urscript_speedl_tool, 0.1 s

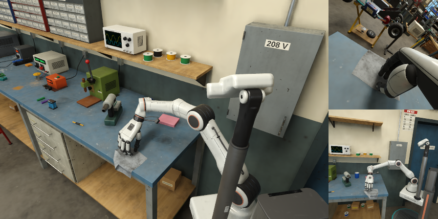R -170 903 968, 0 100 1, -65 1 -76, 19, tips 21 46 176, 30 86 178, 6 87 178, -18 88 172, -39 90 155. Camera 1824, 1 53 85, 100 -2 0

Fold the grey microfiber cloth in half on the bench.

speedl(in_tool([-0.001, 0.080, -0.006, 0.00, 0.01, -0.12]), a=5)
rq_move(216)
set_thumb([0.000, 0.000, 0.000])
set_index([0.000, 0.000, 0.000])
set_middle([0.000, 0.000, 0.000])
set_ring([0.000, 0.000, 0.000])
set_little([0.000, 0.000, 0.000])
